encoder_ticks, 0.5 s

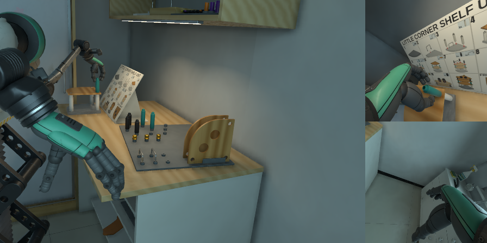R joints -4 54 42 103 64 -87 -12, 401 -548 1035, 0 0 -100, 100 0 0, 96, tips 15 -12 123, 21 106 124, 4 106 125, -13 107 122, -28 104 102. L joints 3 35 65 102 17 -91 1, 250 724 1002, 0 6 -100, -54 -84 -5, 36, tips 15 -21 124, 24 -72 125, 6 -73 126, -10 -40 65, -21 -39 59. Torso joints 301. Base. Camera 494 -1023 1303, 14 95 -29, 99 -12 8
1998,2660,2531,3217,2778,1055,1909,96,15,-12,123,21,106,124,4,106,125,-13,107,122,-28,104,102,2078,2442,2785,3204,2244,1011,2057,36,15,-21,124,24,-72,125,6,-73,126,-10,-40,65,-21,-39,59,301,0,0,2048

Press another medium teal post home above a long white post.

1998,2660,2530,3218,2778,1055,1910,96,15,-12,123,21,106,124,4,106,125,-13,107,122,-28,104,102,2097,2424,2716,3385,2277,865,2096,36,15,-21,124,24,-71,125,6,-73,126,-10,-40,66,-21,-39,59,301,0,0,2048
